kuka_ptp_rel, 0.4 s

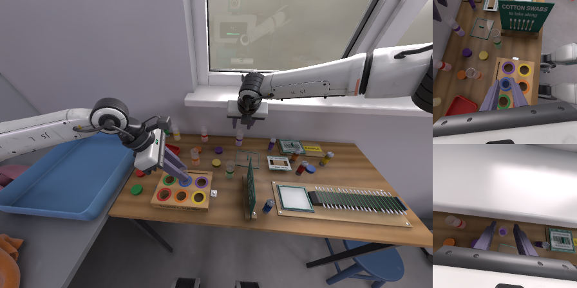R joints 110 13 -122 78 -97 55 74, 656 -82 111, 53 -3 -85, -6 -100 0, 49. L joints 83 56 -85 118 -87 67 -15, 423 128 86, 10 -41 -91, -97 -25 0, 29. Torso joints 275. Base. Camera 152 4 488, 72 3 -70, 5 -100 0

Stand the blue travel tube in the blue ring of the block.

L: PTP_REL {A1 -0.67, A2 -0.02, A3 -0.34, A4 -0.15, A5 -0.63, A6 -0.61, A7 -0.19}
L: GRIP(44.4)
